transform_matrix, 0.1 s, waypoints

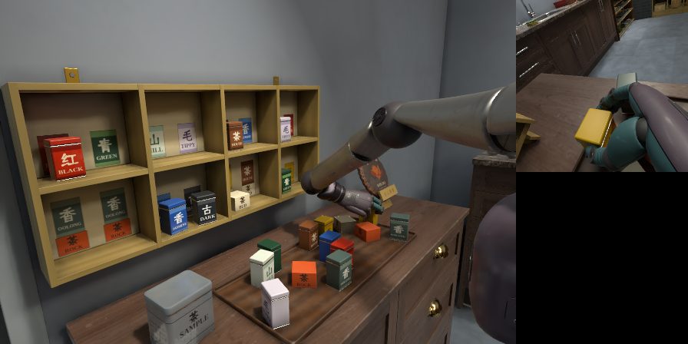R 547 -467 880, 10 -78 -62, -99 -13 0, 47, tips 14 16 124, 24 79 125, 7 78 125, -10 42 57, -22 42 52. Base. Camera 99 472 1241, 70 -68 -22, -70 -71 -4
matrix: 0.082 -0.991 0.103 0.547 -0.610 -0.131 -0.782 -0.467 0.788 0.001 -0.615 0.880; gripper: 0.047; thumb: 0.014 0.016 0.124; index: 0.024 0.079 0.125; middle: 0.007 0.078 0.125; ring: -0.010 0.042 0.057; little: -0.022 0.042 0.052
base: 0.000 0.000 0.000

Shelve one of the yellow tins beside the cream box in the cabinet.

matrix: 0.082 -0.990 0.111 0.546 -0.612 -0.138 -0.779 -0.450 0.786 -0.004 -0.618 0.938; gripper: 0.033; thumb: 0.016 0.032 0.121; index: 0.023 0.070 0.124; middle: 0.006 0.070 0.124; ring: -0.010 0.042 0.056; little: -0.021 0.042 0.051
